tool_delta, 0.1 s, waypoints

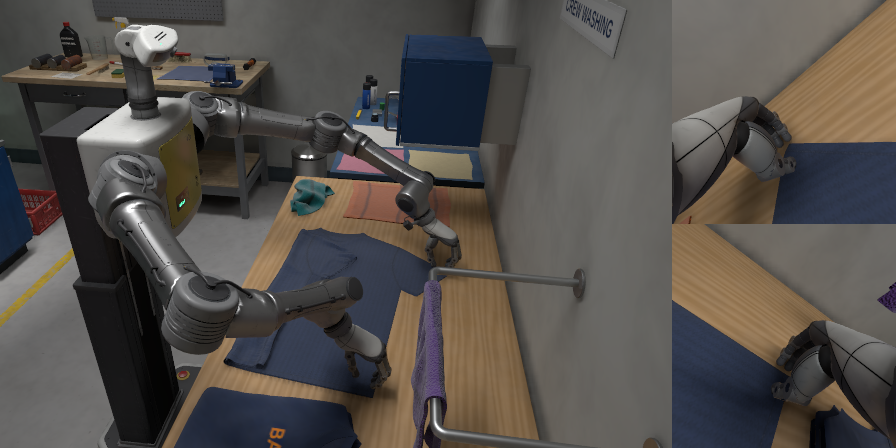R 77 910 862, -1 100 0, 97 1 -26, 28, tips 15 28 134, 25 72 135, 6 72 135, -11 74 131. L 327 909 1305, 0 100 0, -97 0 25, 25, tips 15 -31 134, 25 -73 135, 6 -71 135, -11 -73 131. Base. Camera 1749, 0 51 86, 100 -1 0

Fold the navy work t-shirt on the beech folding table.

R500500502500500500499t500500499i500500500m500500500r500500500 L500500502500500500502t500502500i500501500m500498500r500500500 B501500500
